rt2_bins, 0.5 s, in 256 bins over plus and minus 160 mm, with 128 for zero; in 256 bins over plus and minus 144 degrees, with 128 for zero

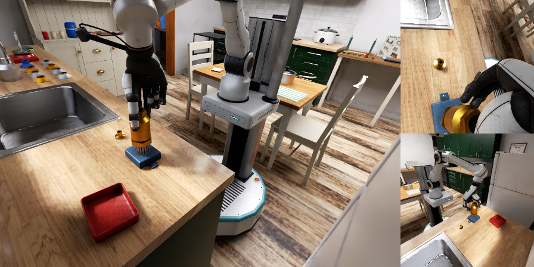R 665 59 135, 27 26 -93, -65 -66 -37, 68, tips 21 22 177, 34 111 178, 9 110 178, -14 57 94, -31 55 84. Base. Camera 946 528 449, -65 -53 -55, -67 74 7

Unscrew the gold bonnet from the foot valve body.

0 127 129 128 128 128 103 173 128 133 128 128 124 128 128 125 127 128 128 128 128 128 128 128 128 128
